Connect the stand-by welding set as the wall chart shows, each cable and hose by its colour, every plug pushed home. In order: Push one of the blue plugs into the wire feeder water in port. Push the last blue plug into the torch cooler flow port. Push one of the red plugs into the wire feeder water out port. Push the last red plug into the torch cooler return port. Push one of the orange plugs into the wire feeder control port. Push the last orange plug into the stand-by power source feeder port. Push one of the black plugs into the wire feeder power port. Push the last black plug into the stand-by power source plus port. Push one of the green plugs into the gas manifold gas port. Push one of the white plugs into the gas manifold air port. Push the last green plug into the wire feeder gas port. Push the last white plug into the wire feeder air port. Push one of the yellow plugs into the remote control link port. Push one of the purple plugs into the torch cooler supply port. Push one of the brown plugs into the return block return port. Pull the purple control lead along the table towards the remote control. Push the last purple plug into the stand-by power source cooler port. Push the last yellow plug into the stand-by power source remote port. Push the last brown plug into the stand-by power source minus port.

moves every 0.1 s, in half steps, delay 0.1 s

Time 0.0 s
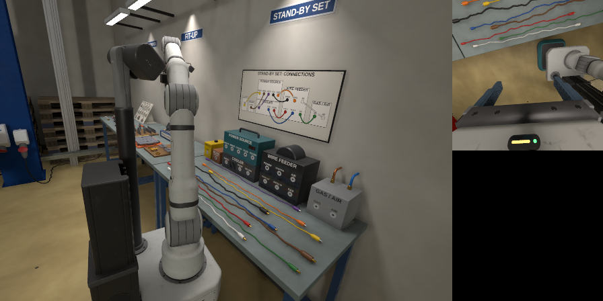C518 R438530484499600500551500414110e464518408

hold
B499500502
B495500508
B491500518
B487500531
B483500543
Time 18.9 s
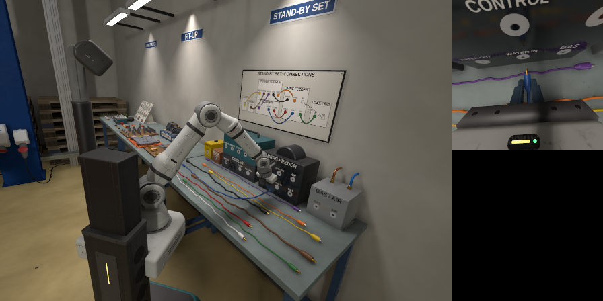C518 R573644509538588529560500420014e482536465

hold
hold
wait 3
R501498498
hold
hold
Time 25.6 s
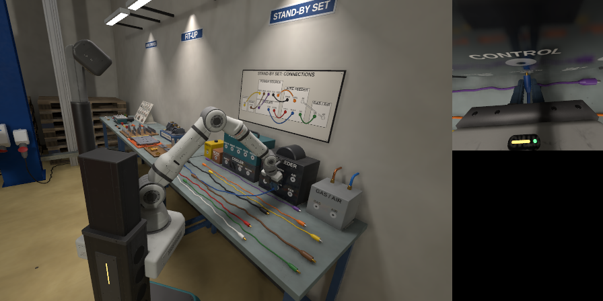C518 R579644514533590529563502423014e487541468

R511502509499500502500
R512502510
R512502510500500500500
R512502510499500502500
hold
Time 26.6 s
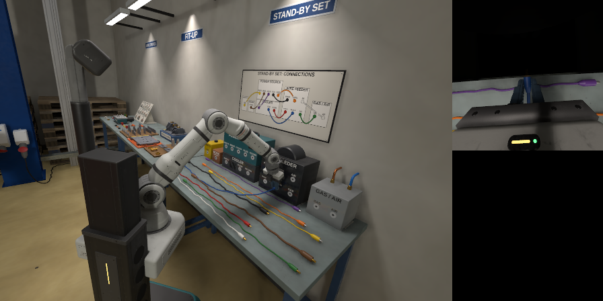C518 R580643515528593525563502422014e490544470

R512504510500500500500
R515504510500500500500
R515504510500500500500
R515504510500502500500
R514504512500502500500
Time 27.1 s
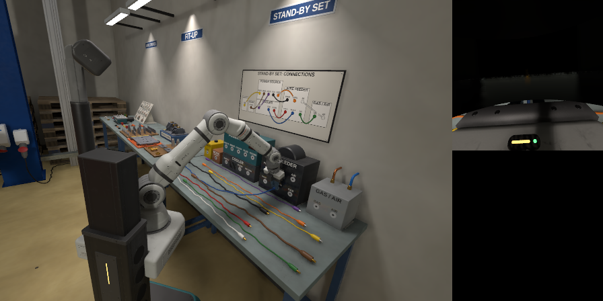C518 R580643515525594523563502422014e491545470

hold
R516504513
hold
R503502502500500500500
hold
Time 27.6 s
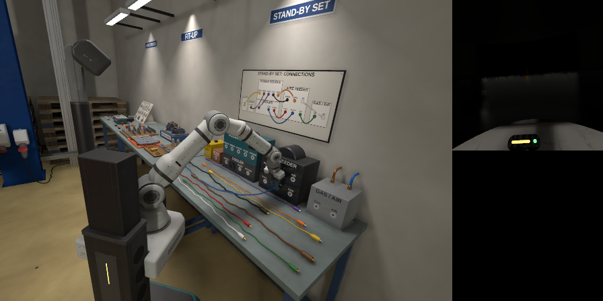C518 R580643515524595521562502422014e491545471

hold
hold
hold
R502500501500500500500
hold
hold
hold
R500500500
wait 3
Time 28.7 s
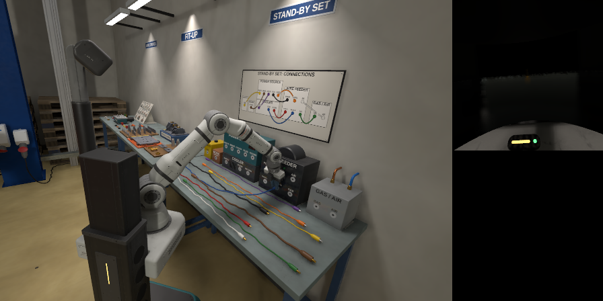C518 R580643515524595521562502422014e490545470

R500500500500500500513
hold
hold
hold
R498496499
R497486498
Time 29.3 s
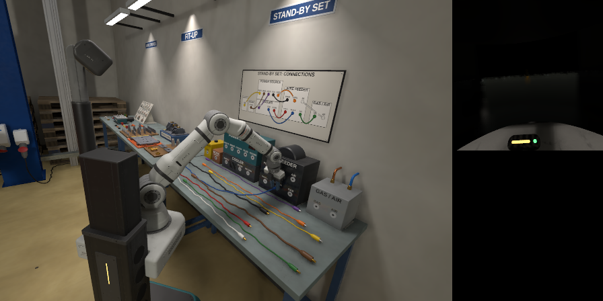C518 R580643515524595521562502422027e490545470

R492470495500500500504
R478452493500496500500
R460444495501490498500
R433452507501484498500
R413468520501480498500
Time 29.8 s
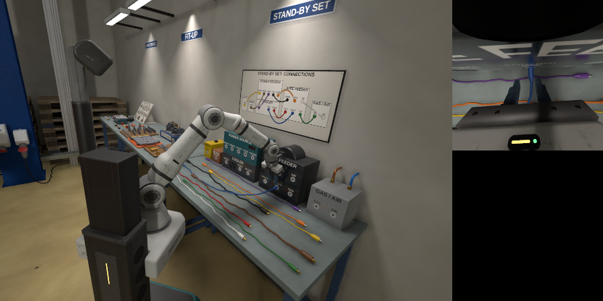C518 R571632515523594524567502426031e481536467

R403484532501478498500
R403494542503478499500
R407502551503476499500
R411506559501474498500
R415506564501474498500
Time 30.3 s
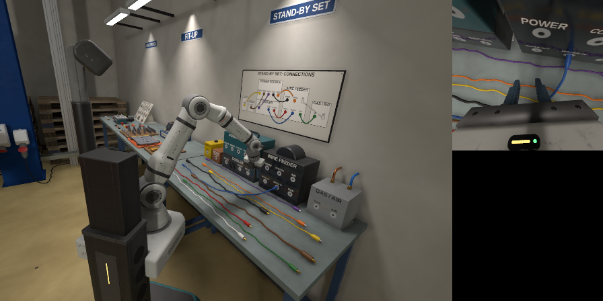C518 R546631527520593530582501442031e466528468

R416506567502474501500
R417506565503474499500
R417506565503474499500
R415506564503472499500
R415508564503472499500
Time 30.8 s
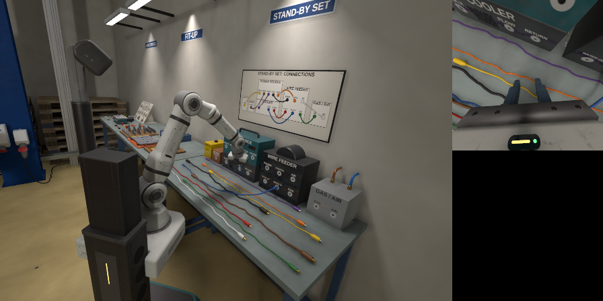C518 R523632544513593535593501464031e458526472

R415506564504472501500
R413506563504472501500
R414506561504472501500
R414508561503472499500
R414508561503472499500
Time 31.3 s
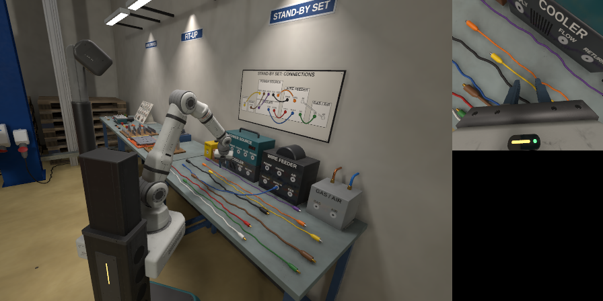C518 R500635561504592540599500490031e452526478

R412508562504472501500
R413508560504472501500
R413508560504472501500
R413508560503472502500
R411508559503472502500
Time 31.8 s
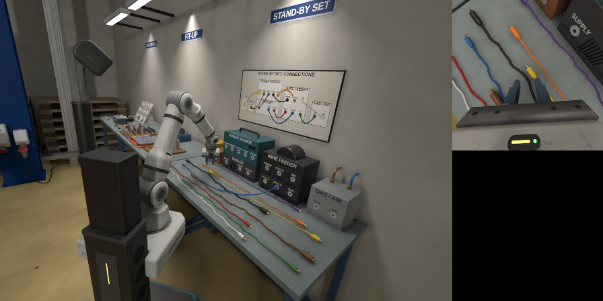C518 R476637578493590542599500516031e447528486

R411508559503474502500
R411508559504474501500
R412510557504476501500
R412510557502476501500
R412510557502476501500
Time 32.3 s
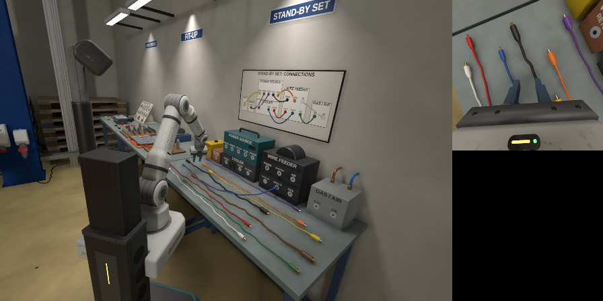C518 R452640594483589541592500539031e441533496

R415512557503478502500
R421510551503480502500
R431508543503484502500
R448508533502488501500
R467508521
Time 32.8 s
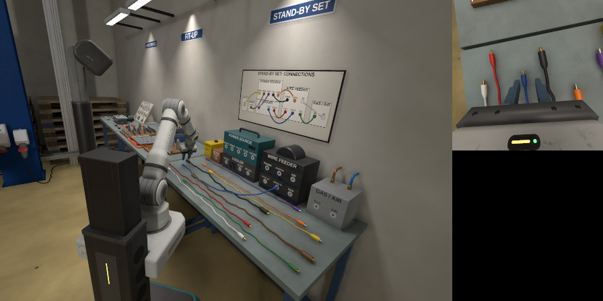C518 R432642606475589539584500554031e435539506

R485504509502496501500
R496500502
hold
hold
hold
hold
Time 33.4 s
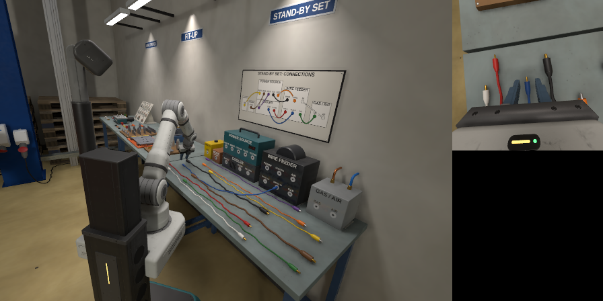C518 R430643608474588539583500555031e435540507

R499510497
R502522494500498500500
R503536492500496500500
R504542491
R501540491502498501500
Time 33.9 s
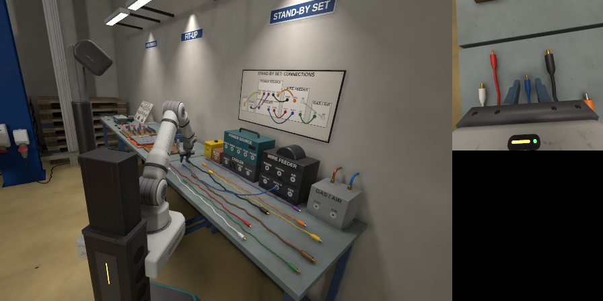C518 R430650606473588539582500557031e436542510

R502534494
R502524497
R501516498
hold
hold
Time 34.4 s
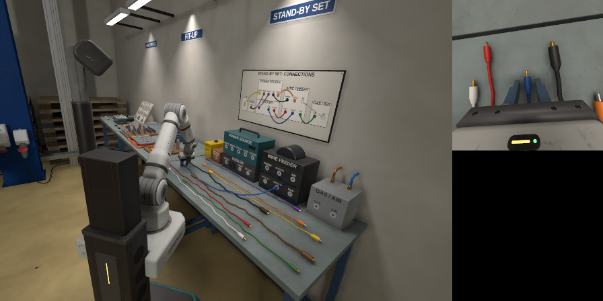C518 R431656605473588539582500557031e436544512

hold
R501504498498500499468
hold
hold
R503502502
R503502502501500498500
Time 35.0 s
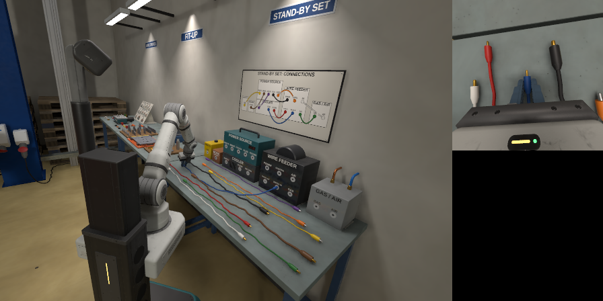C518 R431656605473588539582501557015e436544512

hold
R500494500
R500478500
R507454497500506500500
R519432489500518500500
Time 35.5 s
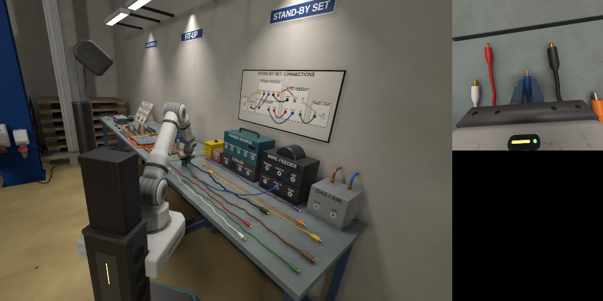C518 R431651605474588540583500556015e436542509

R539430478500528500500
R560440467500534500500
R576456461500536500500
R580468459500536500500
R577478459500538500500
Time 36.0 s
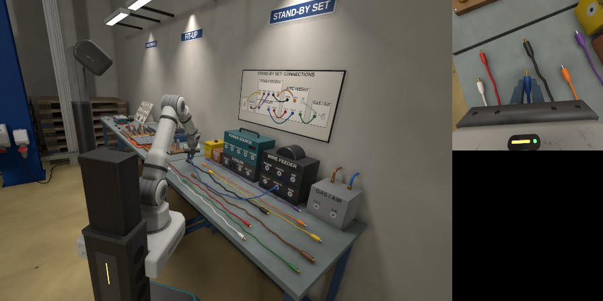C518 R448637596486588546596500528015e438532495

R576486461498538499500
R576494461498536499500
R576500464501536498500
R575502466501538498500
R575504466500538500500
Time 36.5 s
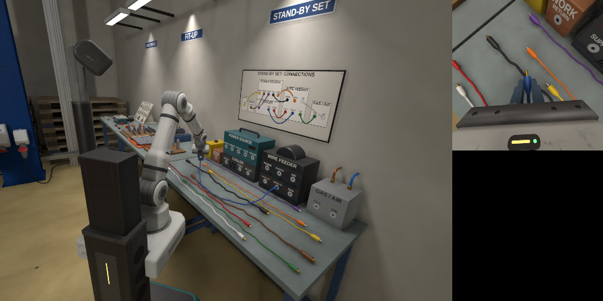C518 R468635586503587548600500493014e442528487

R575508466498538499500
R576508468498538499500
R575508470501536498500
R577510469501536498500
R580512469500538500500
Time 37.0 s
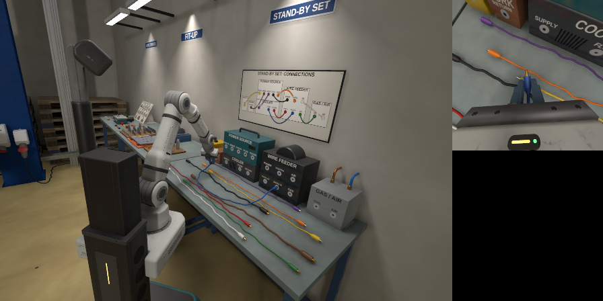C518 R489637578520587544592500460014e446528486

R584512471500538500500
R587512473498538499500
R590514475499538497500
R587518480501534498500
R581520489501530498500
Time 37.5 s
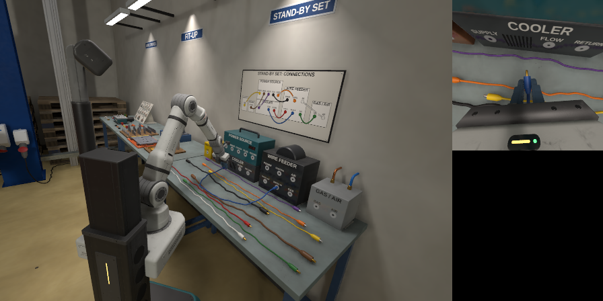C518 R512641571533587535573500431014e454532489

R567518496500526500500
R547516505500518500500
R530510505500510500500
hold
hold
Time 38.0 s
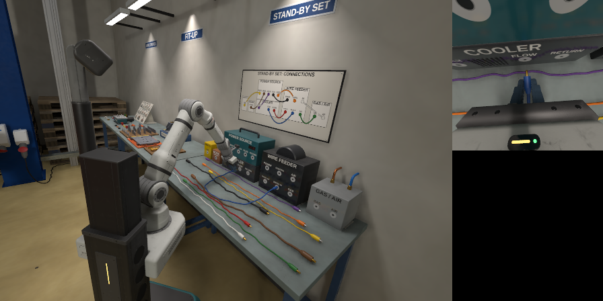C518 R524645571538588530562500421014e460537493

hold
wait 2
R499500502
hold
R499500502
hold
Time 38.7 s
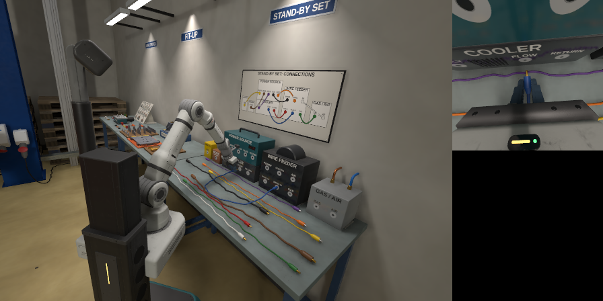C518 R523645572538587530562500421014e460537493

hold
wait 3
R503500502
R507500504
R508500505
R507498507497500501500
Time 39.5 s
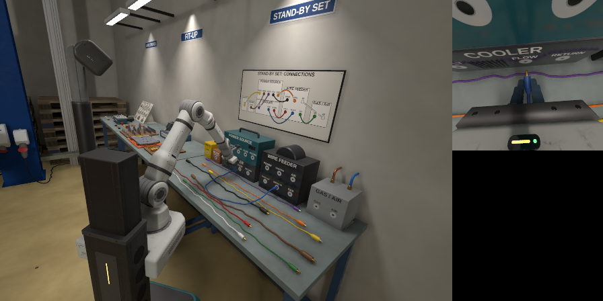C518 R524645573538587530562500421014e461537494

R506498506
R507500507
R508500505500498500500
R508500505
R508500505
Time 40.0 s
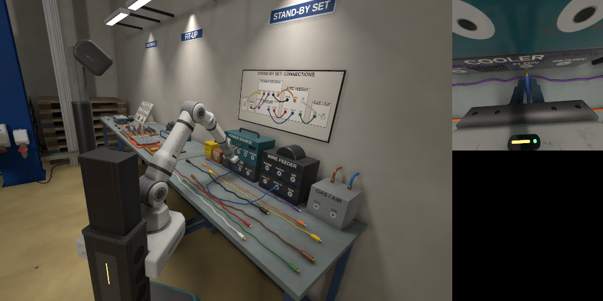C518 R526645575537588529563499422014e462539495

R508500505
R508498505
R508498505
R508498505
R510500507
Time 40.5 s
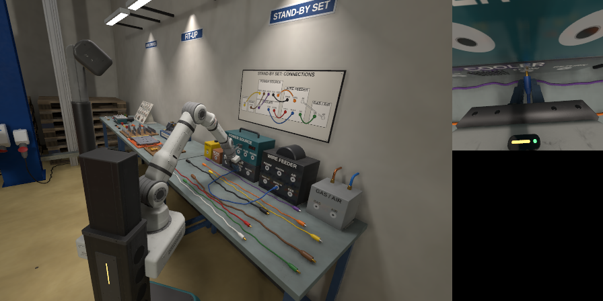C518 R528645576537588529563499422014e463540496

R512500508
R513500509
R512500508
R515500510
R518500512
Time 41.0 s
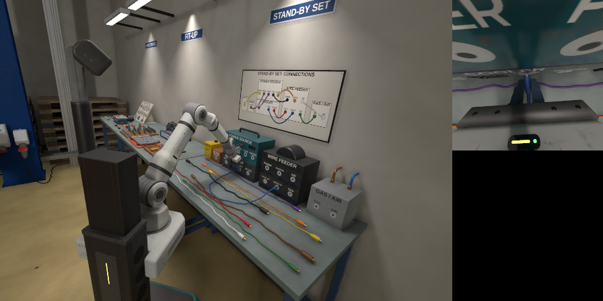C518 R530645577537589529563499422014e464541497

R518500512
R518500512
R520500513
R503502502500500500500
R503502502501500498500
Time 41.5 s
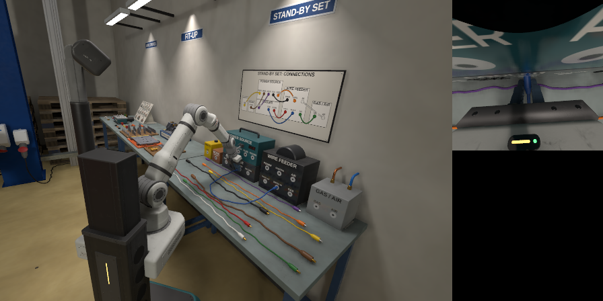C518 R530645578536589528563499422014e465542498

hold
hold
hold
hold
R500500500
hold
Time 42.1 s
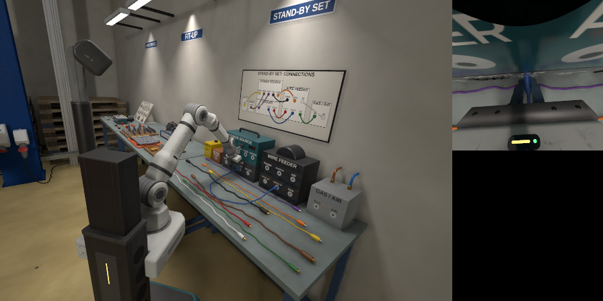C518 R530645578537589529563499422014e464542498

hold
hold
R500500500500500500513
hold
hold
hold
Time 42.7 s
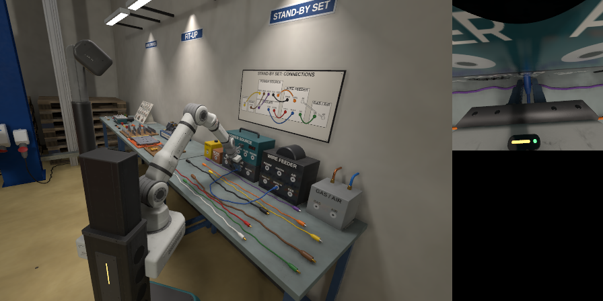C518 R530645578537589529563499422027e464542498

hold
R497490498501500498500
R494476494501500498504
R490470489501502498500
R491474485
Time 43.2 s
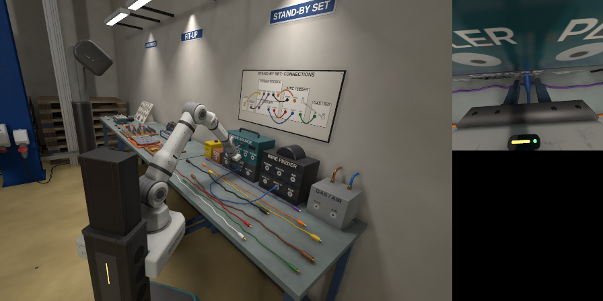C518 R529641576538588529562499422031e463539495

R494480470502506501500
R497488446502514501500
R501492422500522500500
R501494403500528500500
R504496392500532500500
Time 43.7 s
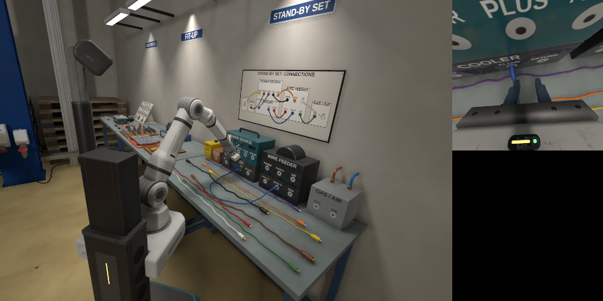C518 R528638560542588524550500413031e459532486

R505496391500536500500
R505498393500536500500
R505498393500536500500
R505498393499538502500
R504498395499538502500
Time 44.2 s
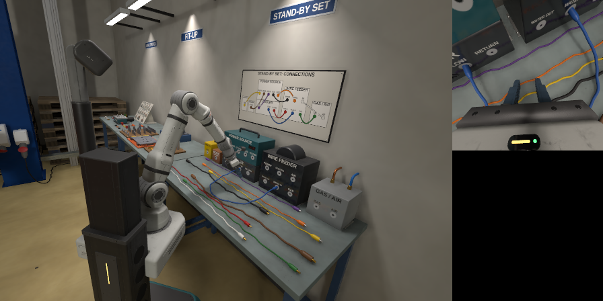C518 R530638531547588509518501402031e454525473

R505500398500538500500
R504500400500538500500
R504500400500538500500
R505498401498538499500
R506498399498538499500
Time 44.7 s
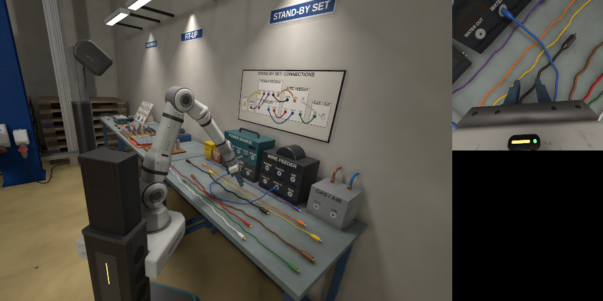C518 R531637503547588493483501401031e451522464

R505500401500538500500
R505502398499538502500
R506502396500538500500
R505506393500536500500
R505506393500536500500
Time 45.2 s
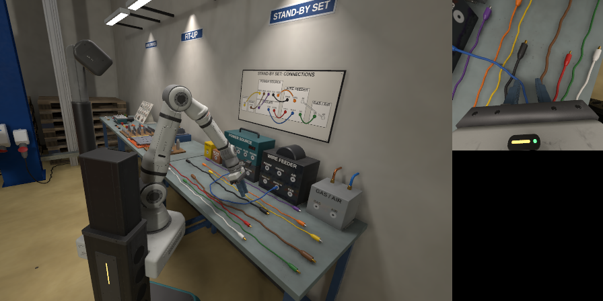C518 R532638475541588478450502413031e451520457

R506508392499536502500
R508508393497534501500
R508512400498532499500
R506514411500528500500
R504516431500520500500
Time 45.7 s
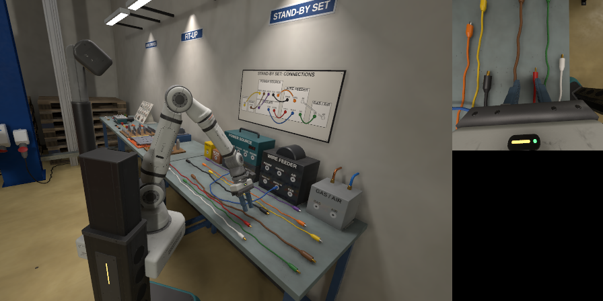C518 R534641448532589467426502433031e454521451

R505518453498512499500
R504512476498506499500
R503504492
R501500498500502500500
hold
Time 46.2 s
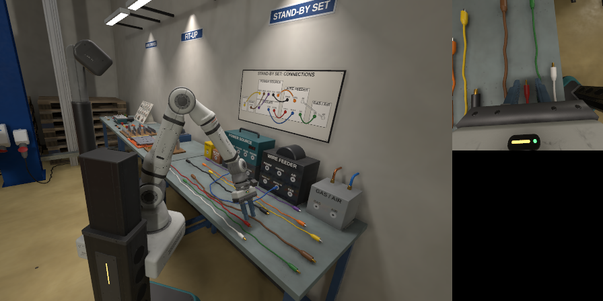C518 R535644441530588464422502438031e457522450

R500500500500500500495
R497508508501500503500
R495518518
R495528526501502506500
R494532524
